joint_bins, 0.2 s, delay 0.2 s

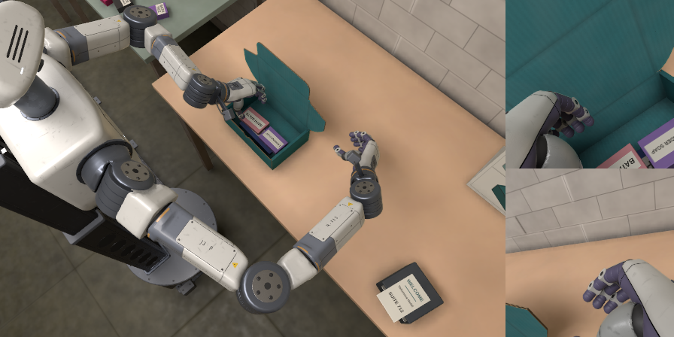R joints 42 74 -53 80 -40 40 172, 585 -397 986, 8 80 -59, 100 -9 0, 42, tips 15 19 124, 21 75 125, 4 75 125, -13 76 121, -28 78 109. L joints 65 9 -88 107 20 -90 92, 489 -105 933, 14 -12 -98, -99 7 -15, 64, tips 15 -7 125, 21 -87 126, 4 -87 125, -12 -87 122, -28 -90 109. Torso joints 730. Camera 140 -618 1933, 20 33 -92, 75 -66 -7

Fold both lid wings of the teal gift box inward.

128 128 128 128 128 128 128 112 128 128 128 128 128 128 128 128 128 128 128 128 128 128 128 122 173 130 151 111 166 134 171 128 128 128 128 128 128 128 128 128 128 128 128 128 128 128 128
